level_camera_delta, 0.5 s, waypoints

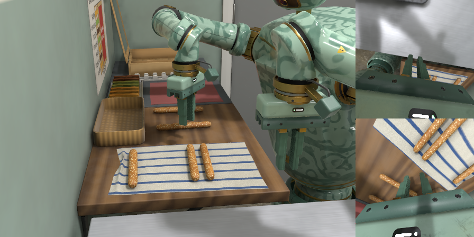R 17 378 895, 1 100 -1, -53 -1 -84, 27. L 186 325 568, 0 100 0, -100 0 -6, 12. Base. Camera 448, -1 39 92, 100 2 0

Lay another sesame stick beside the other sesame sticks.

R493492576500431500500 L500500500 B500500500
